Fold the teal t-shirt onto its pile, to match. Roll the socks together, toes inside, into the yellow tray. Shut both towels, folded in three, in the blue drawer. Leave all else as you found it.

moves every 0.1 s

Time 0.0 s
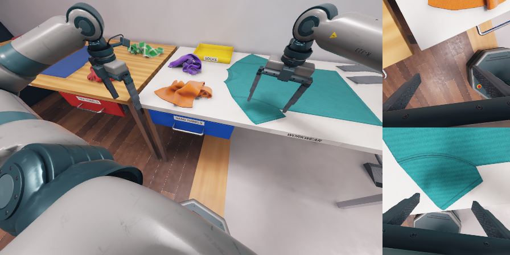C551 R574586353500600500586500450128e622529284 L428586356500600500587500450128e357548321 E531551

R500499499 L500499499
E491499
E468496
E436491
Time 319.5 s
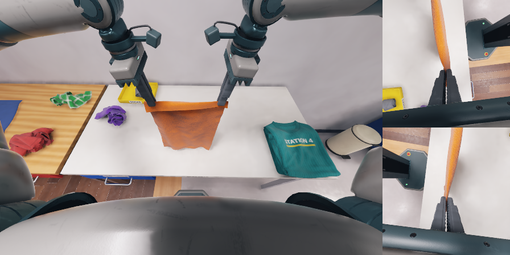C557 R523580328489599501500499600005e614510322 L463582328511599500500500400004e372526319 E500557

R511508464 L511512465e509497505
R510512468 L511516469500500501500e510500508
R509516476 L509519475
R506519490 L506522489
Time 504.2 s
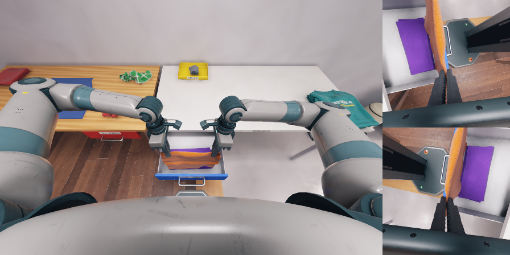C557 R523643306490597479496520598005e614588319 L470643305510597479499479402005e379569324 E500557

hold
hold
hold
hold
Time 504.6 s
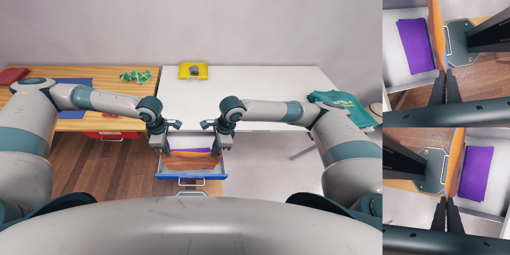C557 R523643306490597479496520598005e614588319 L470643305510597479499479402005e379569324 E500557

hold
hold
hold
hold
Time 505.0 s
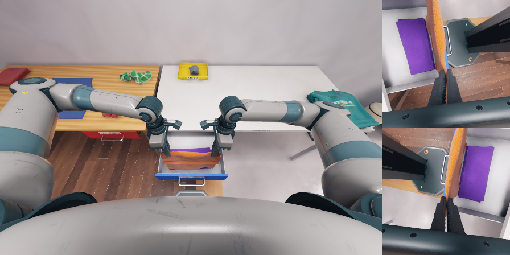C557 R523643306490597479496520598005e614588319 L470643305510597479499479402005e379569324 E500557

hold
hold
hold
hold
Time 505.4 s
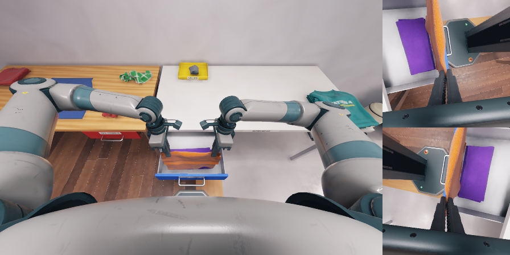C557 R523643306490597479496520598005e614588319 L470643305510597479499479402005e379569324 E500557

hold
hold
hold
hold
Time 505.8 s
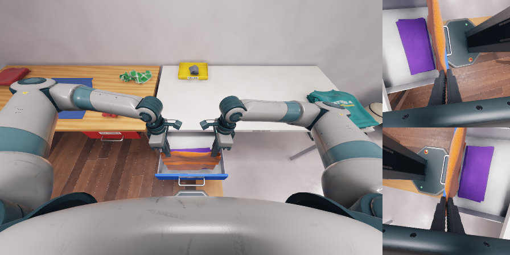C557 R523643306490597479496520598005e614588319 L470643305510597479499479402005e379569324 E500557

hold
hold
hold
hold
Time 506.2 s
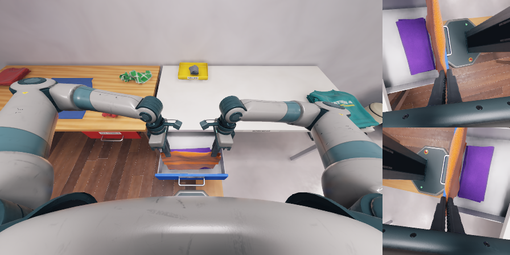C557 R523643306490597479496520598005e614588319 L470643305510597479499479402005e379569324 E500557

hold
hold
hold
R500502498 L500502498
R500506497 L500505498
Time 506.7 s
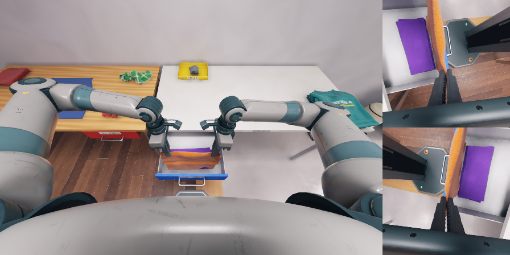C557 R523644306490597479496520598005e614588319 L470644305510597479499479402005e379569324 E500557

R500511497 L500510497
R500514498500501500500 L500514498
R500517499 L500517499
R500517500 L500518500
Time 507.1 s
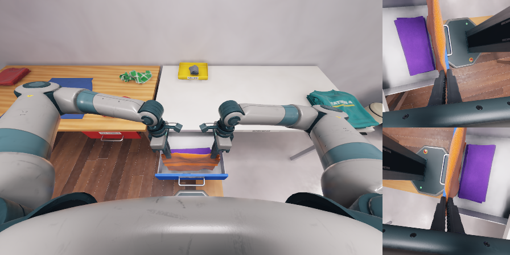C557 R523648306490597479497520598005e614590318 L470648305510597479499479402005e379572323 E500557

R500517503501500499500 L500517502501500500500
R500516505 L500515505
R500512509502500500500 L500511509503500500500
R500507513503501500500 L500507513503500500500
